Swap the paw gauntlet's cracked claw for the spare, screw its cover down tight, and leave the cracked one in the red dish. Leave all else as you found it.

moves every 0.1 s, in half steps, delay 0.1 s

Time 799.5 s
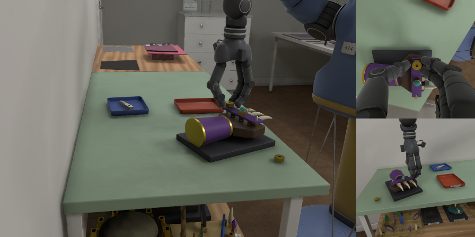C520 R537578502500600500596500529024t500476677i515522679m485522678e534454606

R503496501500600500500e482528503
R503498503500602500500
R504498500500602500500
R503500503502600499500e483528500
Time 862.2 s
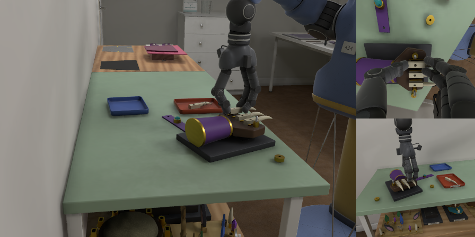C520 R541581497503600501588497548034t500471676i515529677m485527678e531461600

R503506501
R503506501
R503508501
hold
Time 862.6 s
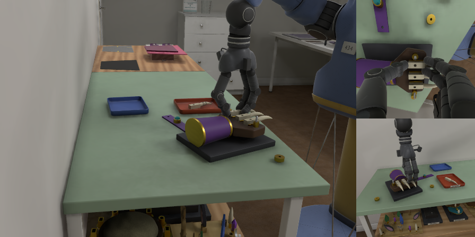C520 R541583497503600501588497548034t500471676i515529677m485527678e530462600

R502498499
hold
hold
hold
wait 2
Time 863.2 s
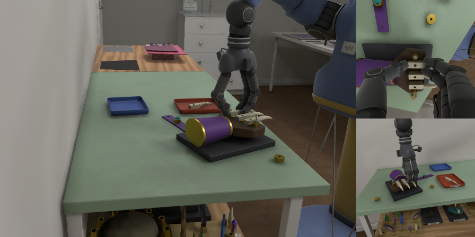C520 R541583497503600501588497548034t500471676i515529677m485527678e530462600

R503498501t500503500i500496499m500498500
Rt500501500i500499500m500499500
Rt500499500i500501500m500501500
Rt500497500i500503500m500503500
hold
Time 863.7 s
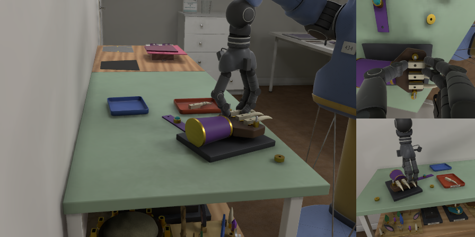C520 R541583497503600501588497548036t500470676i515530677m485528678e530462600

hold
hold
hold
Ri500501500m500501500
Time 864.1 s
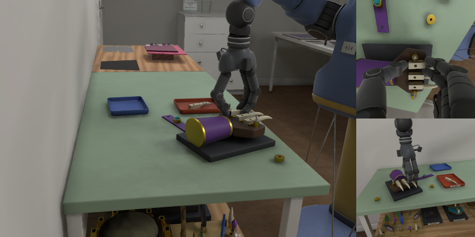C520 R541583497503600501588497547039t500469676i515532677m485529678e530462600

hold
Rt500498500m500501500
Rm500501500
hold
R504494498
R504484498
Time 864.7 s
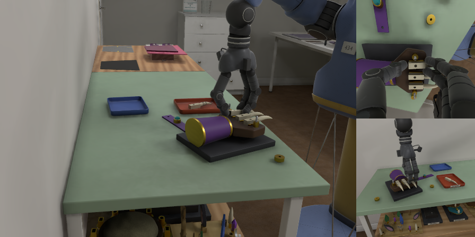C520 R541583497503600501588497548041t500468676i515532677m485530678e530461600

R502472499499500503500t500501500
R503458501t500501500i500499500m500501500
R504452500499500503500t500500501
R504458498499500503500i500500501m500502500
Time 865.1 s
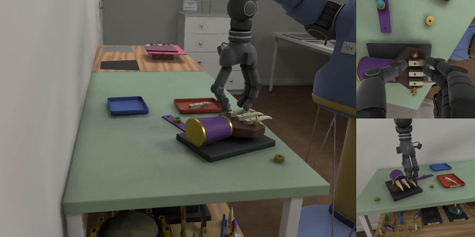C520 R541576497502600501588498548041t500468676i515532677m485531678e532457602

R502472499499500503500t500499500m500501500
R502486499t500499500
hold
hold
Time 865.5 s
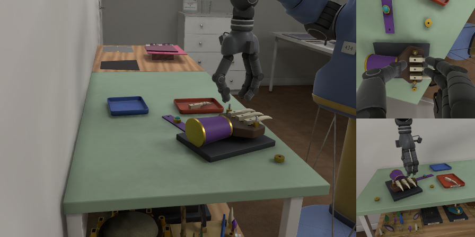C520 R541572497500600500588500548043t500467676i515532678m485532678e533456603

Rt500498500i500501500m500501500
Rt500488504i500511503m500512503
Rt500468506i500531505m500528505
Rt500455502i500543502m500546502
Rt500452496i500543498m500546498
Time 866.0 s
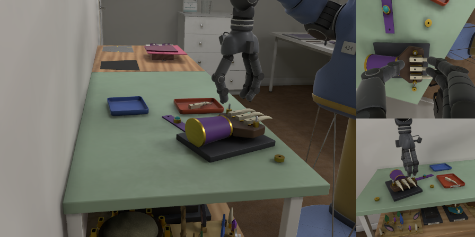C520 R541572497500600500588500548080t500447682i515550683m485549682e533456603

Rt500469495i500532495
Rt500485496m500517496
hold
Rt500499499i500503499
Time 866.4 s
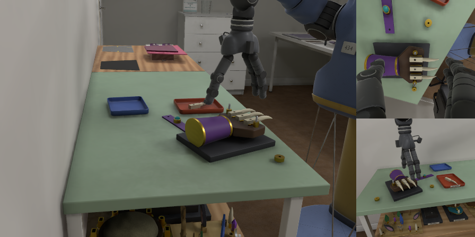C520 R541572497500600500588500548152t500409677i515589679m485589679e533456603

Rt500504499i500498499m500499499
Rt500508502i500485504m500486504
Rt500529508i500472507m500472507
Rt500531508i500472506m500472506
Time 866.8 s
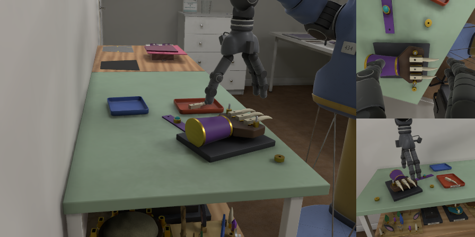C520 R541572497500600500588500548146t500414678i515582680m485583680e533456603

Ri500471504m500471504
Rt500514501i500477501m500477501
Rt500509499i500482499m500482499
Rt500509499i500487498m500486498
